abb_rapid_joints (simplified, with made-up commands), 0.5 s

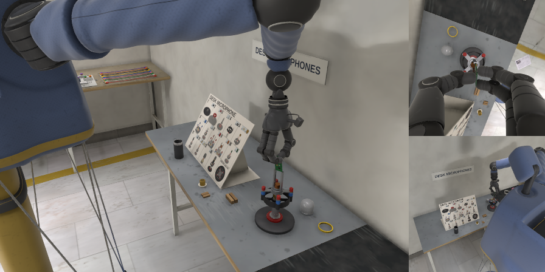R joints 112 59 -130 112 -77 0 -45, 637 -494 249, -7 -16 -98, -99 -7 8, 0, tips 0 -12 158, 15 9 159, -15 9 160. Torso joints 872. Base. Camera -54 -1106 797, 49 74 -45, 82 -56 -3
MoveAbsJ [111.8,59.0,-129.6,112.1,-76.6,-0.5,-44.6], v10, fine, tool0;
g_MoveTo 0.0;
Set_thumb [0.0,-11.8,157.7];
Set_index [15.2,9.2,159.1];
Set_middle [-15.2,8.5,159.6];
Set_torso [871.6];
Set_base [0.0,0.0,0.0];

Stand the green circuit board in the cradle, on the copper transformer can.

MoveAbsJ [110.7,63.8,-128.1,109.0,-72.4,5.4,-52.2], v40, fine, tool0;
Set_thumb [0.0,-8.9,155.3];
Set_index [15.2,7.2,157.8];
Set_middle [-15.2,6.6,158.0];
Set_base [0.0,0.1,0.0];
